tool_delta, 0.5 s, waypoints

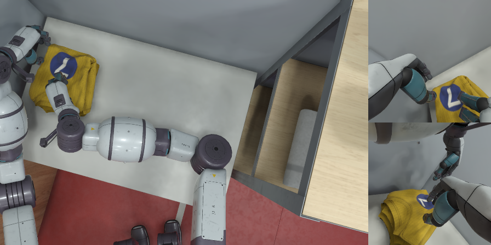R -424 1208 206, -12 95 30, -34 -32 89, 41, tips 21 28 153, 30 89 155, 6 89 154. L -480 1141 337, 1 100 3, -23 3 -97, 40, tips 22 -28 153, 30 -88 154, 6 -89 154. Base. Camera 2134, 0 100 8, 100 0 0

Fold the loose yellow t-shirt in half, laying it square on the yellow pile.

R534478519490500497499t500499500i500500500m500500500 L500500500500500500501t500500500m500499501 B500500500
